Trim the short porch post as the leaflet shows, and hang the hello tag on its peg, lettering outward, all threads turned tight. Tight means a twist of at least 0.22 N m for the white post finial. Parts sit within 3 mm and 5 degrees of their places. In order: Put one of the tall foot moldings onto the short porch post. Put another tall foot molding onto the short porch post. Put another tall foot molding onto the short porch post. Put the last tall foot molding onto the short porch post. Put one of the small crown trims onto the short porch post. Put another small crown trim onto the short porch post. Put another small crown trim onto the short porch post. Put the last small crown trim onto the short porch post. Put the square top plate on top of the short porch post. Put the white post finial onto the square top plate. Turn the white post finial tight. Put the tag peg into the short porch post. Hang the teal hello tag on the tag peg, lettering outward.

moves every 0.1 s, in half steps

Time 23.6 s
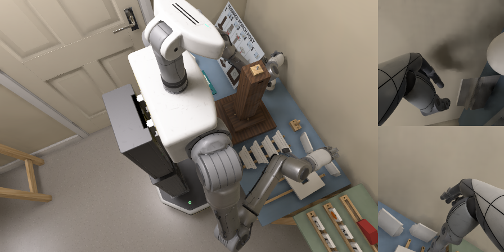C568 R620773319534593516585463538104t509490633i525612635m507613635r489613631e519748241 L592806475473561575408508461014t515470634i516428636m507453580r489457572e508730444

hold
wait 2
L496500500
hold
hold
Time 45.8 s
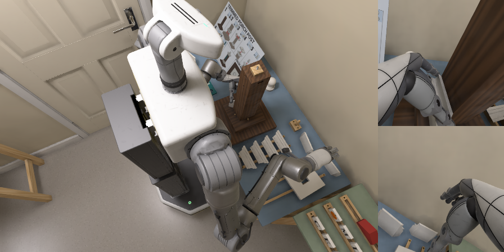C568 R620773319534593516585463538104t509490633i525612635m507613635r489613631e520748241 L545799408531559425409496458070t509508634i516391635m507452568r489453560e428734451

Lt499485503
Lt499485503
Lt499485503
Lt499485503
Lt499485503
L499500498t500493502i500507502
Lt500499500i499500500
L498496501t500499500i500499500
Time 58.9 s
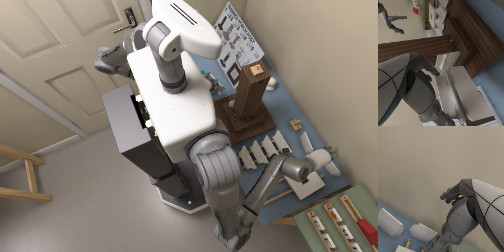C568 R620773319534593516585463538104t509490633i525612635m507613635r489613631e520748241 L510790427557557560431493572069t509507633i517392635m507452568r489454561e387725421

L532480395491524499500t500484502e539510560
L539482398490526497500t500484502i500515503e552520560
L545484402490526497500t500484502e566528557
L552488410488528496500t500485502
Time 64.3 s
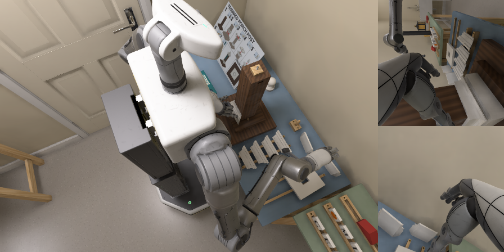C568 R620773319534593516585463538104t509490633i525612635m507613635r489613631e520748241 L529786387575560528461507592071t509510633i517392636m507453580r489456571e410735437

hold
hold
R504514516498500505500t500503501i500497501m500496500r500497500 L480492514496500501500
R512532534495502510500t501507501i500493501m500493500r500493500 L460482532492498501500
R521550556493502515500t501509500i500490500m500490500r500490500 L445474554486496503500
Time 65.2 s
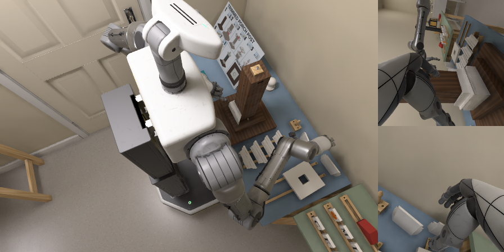C568 R627792338515599507591484538073t511506634i525595635m506596635r489596631e536752262 L515777408569570518455522586071t509510633i517392636m507453580r489456571e394715445

R529568574489502523500t502510500i500490500m500489500r500489500 L524456606464480518500
R522556560492502518500t502510500i500490500m500489500r500489500 L547456604465476519500
R516538543496502512500t502510500i500490500m500489500r500489500 L561456597466474519500
R508518521498502505500t502509500i500489500m500489500r500489500 L573454588468472518500
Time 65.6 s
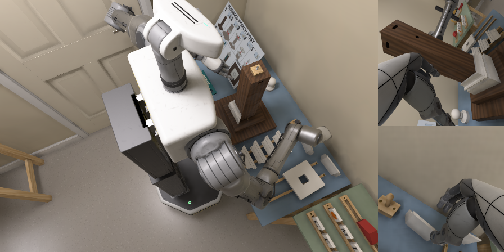C568 R632805351500600500593500538047t513519634i525582635m506581635r489582631e547751279 L523769430556582508438536570071t509510633i517392636m507453580r489456571e403703463

R501504504t501509500i500495500m500495500r500495500 L579454582468470518500
Rt500502500i500495500m500496500r500496500 L588452576468468518500
Rt500503500 L593450573470466517500
Ri500498500 L594450566474464516500
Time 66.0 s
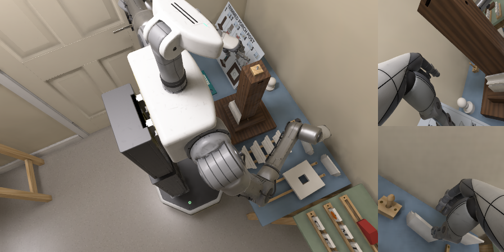C568 R632806352500600500593500537033t514525634i525574635m506574635r489575631e547751280 L541759446544590498420540544071t509510633i517392636m507453580r489456571e421694477

Rt501510498i500495499m500497499 L591452556475464513500
Rt500501500i500499500m500499500 L575458541480470509500
Ri500501500m500501500 L554468525488476507500
L528480511
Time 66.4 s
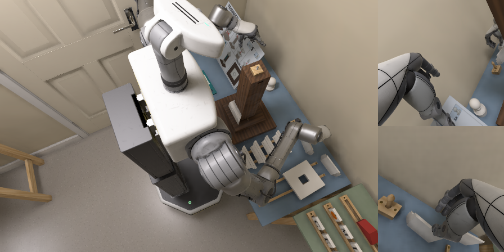C568 R632806352500600500593500537028t515529634i525572635m506573635r489574631e547751280 L557751456537593492409537519071t509510633i517392636m507453580r489456571e434690483

Rm500501500 L507492502500496500500
hold
R499498498
hold
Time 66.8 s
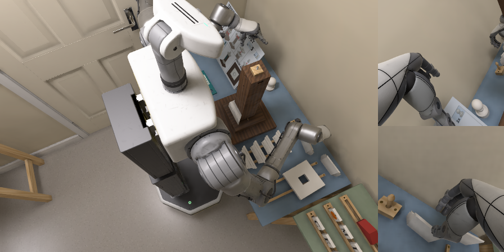C568 R632806352500600500593500537030t515527634i525574635m506574635r489574631e547751280 L558750456537593493409537517071t509510633i517392636m507453580r489456571e434691483

hold
R501500497
hold
hold
hold
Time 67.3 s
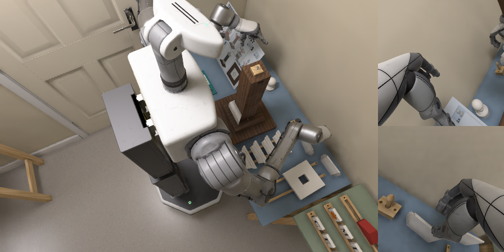C568 R632806352500600500593500537030t515527634i525574635m506574635r489574631e547751280 L558751456537593493409537517071t509510633i517392636m507453580r489456571e434691483

R497508497
R497520497
R495534498
R495542498
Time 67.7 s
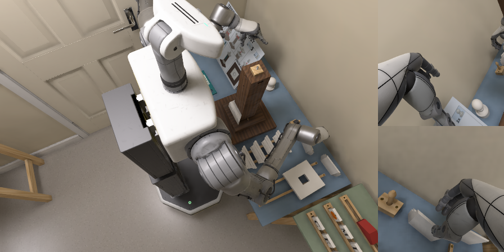C568 R632811352500600500593500537030t515527634i525574635m506574635r489574631e546751281 L558751456537593493409537517071t509510633i517392636m507453580r489456571e434691483

R497544497e503500508
R499538498e505498507
R501526497e503498508
R499514498503500501500e501500508
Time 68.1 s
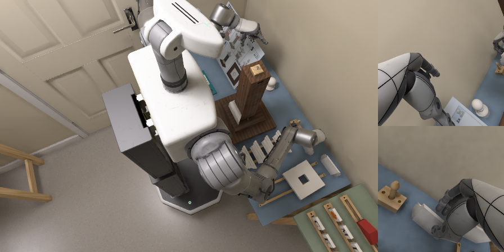C568 R632819352500600500593500537030t515527634i525574635m506574635r489574631e546751282 L558751456537593493409537517071t509510633i517392636m507453580r489456571e434691483

hold
R497500499
hold
Rt500503500i500497500m500497500r500496500
Rt501505500i500496500m500495500r500495500
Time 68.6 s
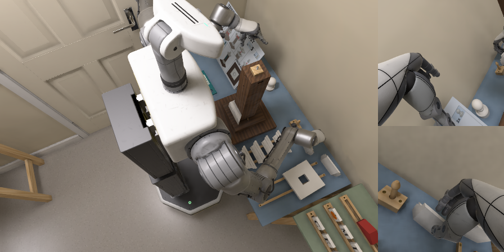C568 R632819352499600500593500537029t515528634i525573635m506573635r489573631e546751283 L558751456537593493409537517071t509510633i517392636m507453580r489456571e434691483

Ri500496500m500495500r500495500
Rt501504500i500496500m500495500r500495500
Rt501503500i500496500m500495500r500495500
Rt501503500i500496500m500495500r500495500
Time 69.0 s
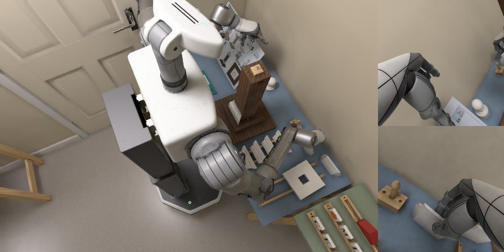C568 R632819352499600500593500537017t516534634i525568635m506567635r489566631e546751283 L558751456537593493409537517071t509510633i517392636m507453580r489456571e434691483

Rt501503500i500496500m500495500r500495500
Rt501503500i500496500m500495500r500495500
Rt501504500i500496500m500495500r500495500
Ri500495500m500495500r500495500
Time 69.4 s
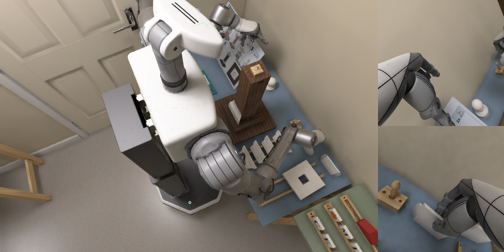C568 R632819352499600500593500537008t516537634i525563635m506560635r489560631e546751283 L558751456537593493409537517071t509510633i517392636m507453580r489456571e434691483

Rt501504500i500495500m500495500r500495500
Rt500501500i500499500m500499500
R499500496t501508498i499498499m500499499
Rt501515495i499494497m500497498
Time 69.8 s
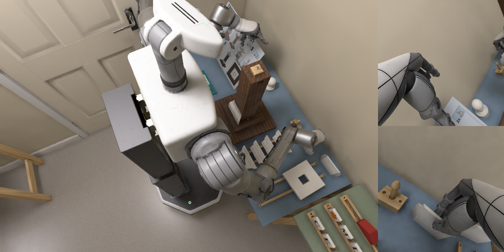C568 R632819352500600501593500537006t516538635i525561636m506558636r489555632e546751283 L558751456537593493409537517071t509510633i517392636m507453580r489456571e434691483

Rt502517493i499492496m500495497
Rt501516494r500497498
Rt501516495i498490497m499494497r500496498
Rt501516495
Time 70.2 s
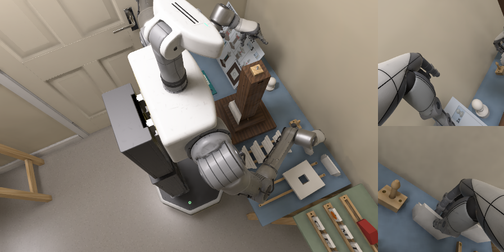C568 R632819352500600500593500537003t517540634i525560635m507558635r489555631e546752282 L558751456537593493409537517071t509510633i517392636m507453580r489456571e434691483

Rt501516495r500498499
Rt501517494
Rt501517494
R499494498t501517494
R499486498t501517494
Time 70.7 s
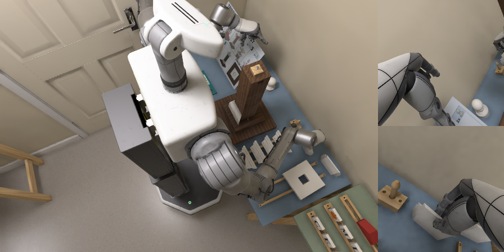C568 R632819352500600501593500537003t517540634i525560636m506558635r489555631e546751282 L558751456537593493409537517071t509510633i517392636m507453580r489456571e434691483

R499470498t501517494
R499454496t501517494
R488444490500508500500t501516494
R472442476499520498500t501516494
